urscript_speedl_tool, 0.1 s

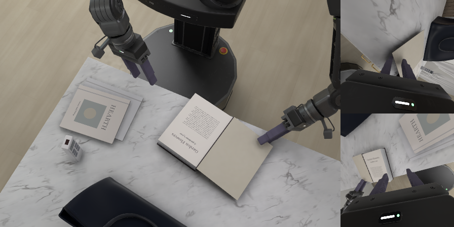R -79 953 528, 30 93 -23, -74 38 55, 61. L 303 1089 372, -70 65 -30, -59 -76 -26, 30. Camera 1122, 0 92 39, 100 0 0

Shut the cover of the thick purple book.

speedl(in_tool([0.000, 0.000, 0.000, 0.00, 0.00, 0.00]), a=5) # right
rq_move(113) # right
speedl(in_tool([0.005, 0.066, -0.041, 0.07, -0.10, 0.16]), a=5) # left
rq_move(186) # left
